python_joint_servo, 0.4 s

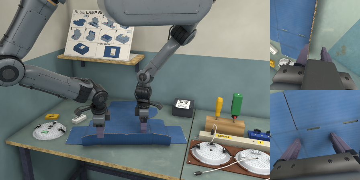R joints 49 9 -122 54 -37 -14 67, 360 -111 15, 0 0 -100, -96 28 0, 91. L joints -1 40 -68 104 -3 -58 -29, 228 139 107, 24 -7 -97, -94 24 -25, 40. Torso joints 718. Base. Camera -749 290 687, 89 -28 -36, -30 -95 1
right.servo_j([0.855, 0.149, -2.134, 0.943, -0.648, -0.241, 1.171])
right.gripper.move(0.091)
left.servo_j([-0.016, 0.704, -1.181, 1.816, -0.044, -1.009, -0.498])
left.gripper.move(0.040)
torso.move(0.718)
base.move(0.000, 0.000, 0.000)

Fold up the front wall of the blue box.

right.servo_j([0.836, 0.132, -2.147, 0.902, -0.629, -0.226, 1.147])
left.servo_j([-0.056, 0.853, -1.277, 1.827, 0.160, -0.847, -0.563])
torso.move(0.717)
